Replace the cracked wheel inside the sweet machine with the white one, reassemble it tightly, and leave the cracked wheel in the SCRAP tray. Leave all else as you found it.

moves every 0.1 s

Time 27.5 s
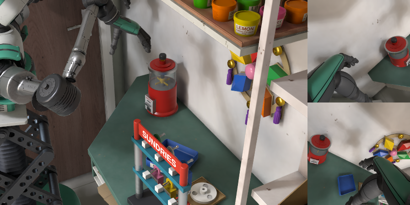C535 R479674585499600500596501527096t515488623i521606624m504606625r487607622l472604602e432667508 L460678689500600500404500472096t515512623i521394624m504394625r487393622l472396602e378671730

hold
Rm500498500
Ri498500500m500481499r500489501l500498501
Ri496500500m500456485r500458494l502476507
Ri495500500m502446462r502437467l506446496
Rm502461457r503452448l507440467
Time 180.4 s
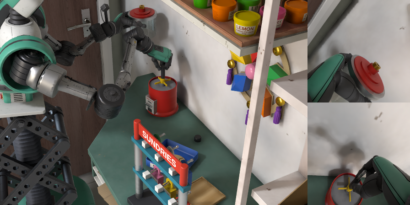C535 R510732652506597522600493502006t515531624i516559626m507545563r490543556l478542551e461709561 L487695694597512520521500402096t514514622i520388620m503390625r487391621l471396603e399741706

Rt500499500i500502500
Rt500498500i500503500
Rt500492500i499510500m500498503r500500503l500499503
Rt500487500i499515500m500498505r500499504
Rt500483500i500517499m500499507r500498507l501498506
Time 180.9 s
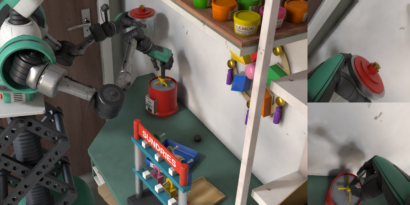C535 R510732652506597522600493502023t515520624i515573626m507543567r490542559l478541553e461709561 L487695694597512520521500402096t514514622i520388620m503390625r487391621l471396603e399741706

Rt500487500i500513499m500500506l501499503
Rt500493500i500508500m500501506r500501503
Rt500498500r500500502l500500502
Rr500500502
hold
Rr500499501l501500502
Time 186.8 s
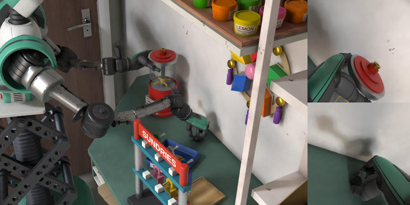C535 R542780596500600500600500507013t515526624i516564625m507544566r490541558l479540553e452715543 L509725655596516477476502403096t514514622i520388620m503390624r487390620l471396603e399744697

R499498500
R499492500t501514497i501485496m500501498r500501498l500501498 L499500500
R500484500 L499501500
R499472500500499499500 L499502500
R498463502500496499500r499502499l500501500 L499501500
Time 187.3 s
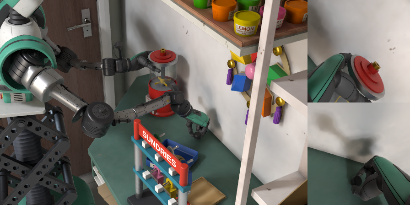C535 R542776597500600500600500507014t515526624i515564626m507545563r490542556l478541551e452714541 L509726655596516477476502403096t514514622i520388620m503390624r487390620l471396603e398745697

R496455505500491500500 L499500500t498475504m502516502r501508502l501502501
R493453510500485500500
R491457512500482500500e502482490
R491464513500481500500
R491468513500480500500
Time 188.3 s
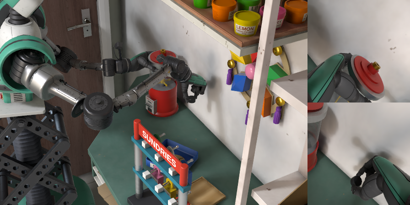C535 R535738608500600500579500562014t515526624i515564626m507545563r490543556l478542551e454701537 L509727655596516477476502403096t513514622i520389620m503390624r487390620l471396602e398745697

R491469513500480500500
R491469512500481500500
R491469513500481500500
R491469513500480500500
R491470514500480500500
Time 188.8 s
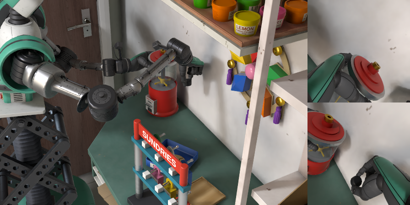C535 R531723615500600500552500585014t515526624i515564626m507545563r490543556l478542551e458697542 L509727655596516477476502403096t513514622i520389620m503390624r487390620l471396602e398745697

R491471514499481500500 Lt500475504i501505502r500508502
R490473515499481499500
R489474516500481500500
R488476516500480500500
R488478518500480500500e508485521
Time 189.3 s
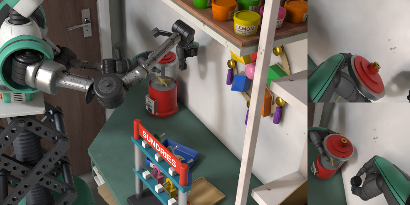C535 R527710623500600500520500598014t515526624i515564626m507545563r489543556l478542551e463692552 L509727655596516477476502403096t514514622i520388620m503390624r487391620l471396602e398745697

R487481519500481500500
R486483521500481500500
R485486522500481500500
R485489524500480500500
R484494526500481500500
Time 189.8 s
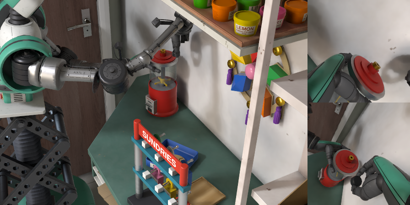C535 R520702633500600500486500599014t515526624i515564626m507545563r489543556l478542551e466686564 L509727655596516477476502403096t514514622i520388620m503390624r487391620l471396602e398745697

R482496528500481499500 L499499500499501500500
R482499528499481499500
R482500528499481500500 L499498500500500500500
R483502526500482500500
R485505523500485500500
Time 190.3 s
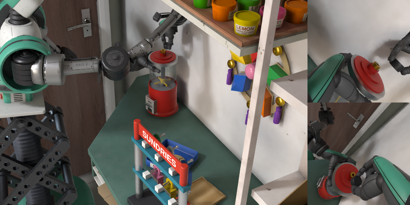C535 R512701648500600500454500589014t515526624i515564626m507545563r489543556l478542551e466682579 L509727655596516477476502403096t514514622i520388620m503390624r487391620l471396602e398745697

R490511516500490500500
R493515509500494500500
R497512503
hold
hold
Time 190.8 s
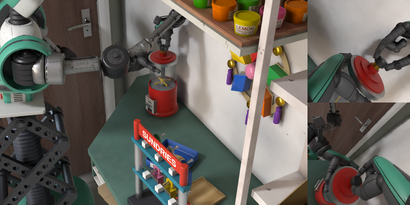C535 R509707652500600500445500584014t515526624i515564626m507545563r489543556l478542551e466684584 L509727655596516477476502403096t514514622i520388620m503390624r487391620l471396602e398745697

hold
hold
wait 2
R498500499
R498501499 L499500500
R498503499 L499502500
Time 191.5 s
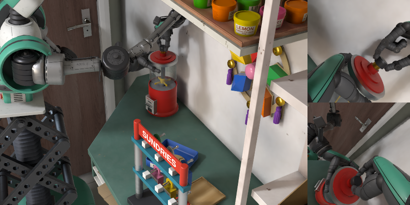C535 R509707652500600500445500584014t515526624i515564626m507545563r489543556l478542551e466685583 L509727655596516477476502403096t514514622i520388620m503390624r487391620l471396602e398745697

R499504500 L499503500
R499505500 L499503500
R499505500 L500504500
R499505499 L500504500
R500504499 L499504499
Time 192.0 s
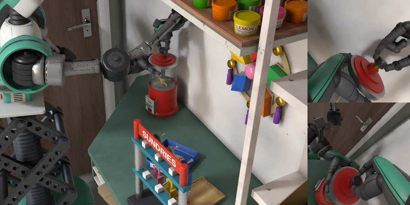C535 R509710652500600500445500584014t515526624i515564626m507545563r489543556l478542551e466686582 L509730655596516477476502403096t514514622i520388620m503390624r487391620l471396602e397746697

R500504500 L499504499e500498502
R499504500 L499504499
R499505500 L500503500
L499503500
hold
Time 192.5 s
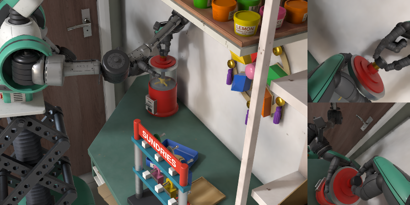C535 R509712652500600500445500584014t515526624i515564626m507545563r489543556l478542551e466688582 L509732655596516477476502403096t514514622i520388620m503390624r487391620l471396602e397745697

R499500500
hold
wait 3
L499499500
L499501500
L499502500
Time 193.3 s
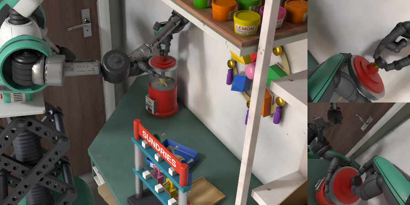C535 R509712652500600500445500584014t515526624i515564626m507545563r489543556l478542551e466688582 L509733655596516477476502403096t514514622i520388620m503390624r487391620l471396602e397745697

L499503500
L499503500
L499504500
L499504500
L499498500
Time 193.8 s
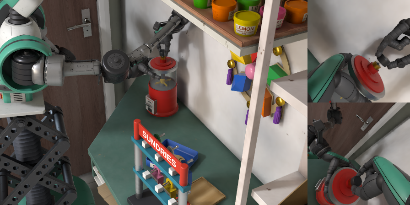C535 R509712652500600500445500584014t515526624i515564626m507545563r489543556l478542551e466688582 L509734655596516477476503403096t514514622i521389620m504390624r487390620l472396602e396746697

hold
hold
hold
hold
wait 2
L500500500
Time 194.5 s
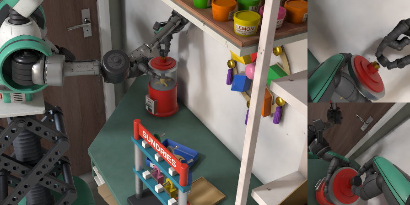C535 R509712652500600500445500584014t515526624i515564626m507545563r489543556l478542551e466688582 L509734655596516477476502403096t514514622i521389620m504390624r487391620l471396602e396746697

L500502500
L500504500
L500505500
hold
L500499501
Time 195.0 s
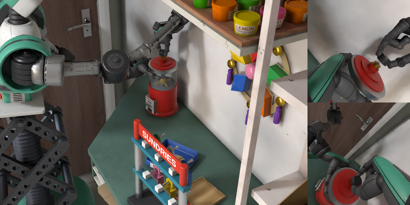C535 R509712652500600500445500584014t515526624i515564626m507545563r489543556l478542551e466688582 L509735655596516477476503403096t515514622i522389620m505390624r488390620l472396602e396746697

L500498501
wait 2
Li499506502r500509502l499502501
hold
L500500500
L500502500
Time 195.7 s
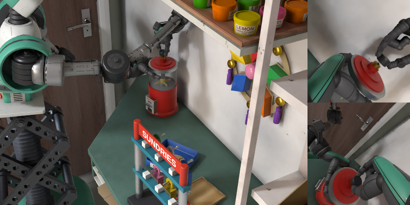C535 R509712652500600500445500584014t515526624i515564626m507545563r489543556l478542551e466688582 L509734655596516477476503403096t515514622i521389620m504390625r488391620l471396603e396746697

L500503500498500500500
L500505500
L500505500
L500499500500500500500
L500499500499500501500
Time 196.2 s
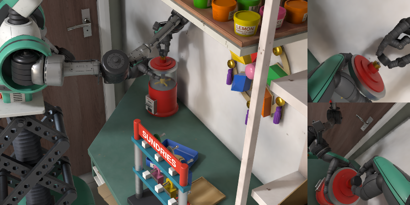C535 R508712652500600500445500584014t515526624i515564626m507545563r489543556l478542551e466688582 L508735655596516477476503403096t515514622i522389620m505390625r488391620l472396602e396746697

hold
L500499501498500500500
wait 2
L500500500
L500501500498500500500
L500502500
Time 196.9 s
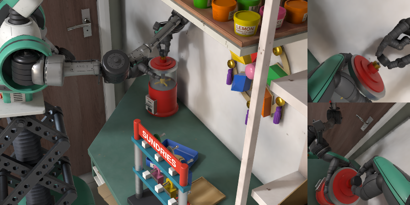C535 R509712652500600500445500584014t515526624i515564626m507545563r489543556l478542551e466688582 L509734655596516477476503403096t515514622i521389620m504390625r488391620l472396603e396746697

L500504500498500501500
L500505500498500501500
L500505500
L500499500500500500500
L500499500499500500500
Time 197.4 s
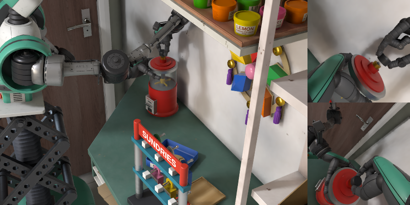C535 R509712652500600500445500584014t515526624i515564626m507545563r489543556l478542551e466688582 L509735655596516477476504403096t515514622i521389620m505390625r488391620l472396602e396746697

hold
hold
hold
hold
L500500500498500501500
L500501500t497475504i500505502m500516502
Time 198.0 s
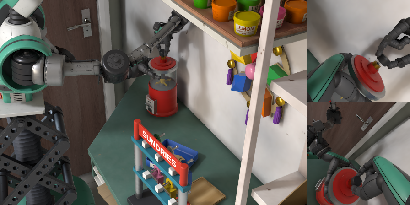C535 R509712652500600500445500584014t515526624i515564626m507545563r489543556l478542551e466688582 L509734655596516477476503403096t515514622i521389620m504390625r488391620l472396603e396746697

L500503500497500500500
L500504500497500500500
L500505500
hold
L500499500500500500500
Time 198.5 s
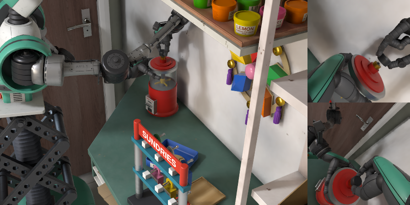C535 R509712652500600500445500584014t515526624i515564626m507545563r489543556l478542551e466688582 L509735655596516477476503403096t514514622i522389620m505390625r488391620l473396602e396746696

L500499500499500501500
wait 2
L500500500
hold
Lt499475504m501516502
L500499500498500500500
L500498500497500501500
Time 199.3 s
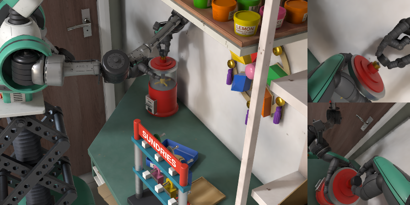C535 R509712652500600500445500584014t515526624i515564626m507545563r489543556l478542551e466688582 L509734655596516477476502403096t514514622i521389620m504390625r488391620l472396602e396746696

L500497500
L499497500
L499497500498500501500
hold
hold
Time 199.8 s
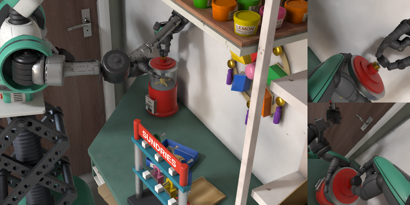C535 R509712652500600500445500584014t515526624i515564626m507545563r489543556l478542551e466688582 L509734655596518476476499403096t514514622i520389620m503390625r487391620l471396603e396746696

hold
hold
L499499501501500499500
hold
L499501500501500499500
L499502500
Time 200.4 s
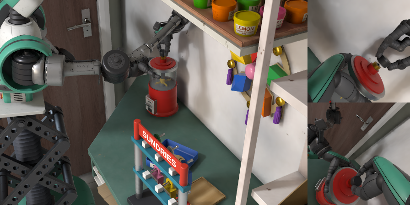C535 R509712652500600500445500584014t515526624i515564626m507545563r489543556l478542551e466688582 L509734655596517476476500403096t514514622i520389620m503390625r487391620l471396603e395746696

L499504500
L499503500
hold
hold
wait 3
R499502501
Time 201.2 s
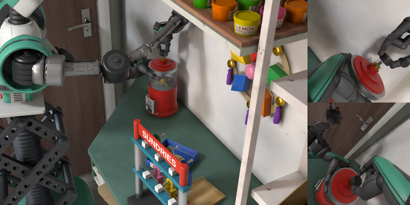C535 R509712652500600500445500584014t515526624i515564626m507545563r489543556l478542551e466688582 L509736655596517477476501403096t514514622i520389620m503390625r487391620l471396603e395747696

R499504501
R499505501
R499505500
R499505500
R499505500
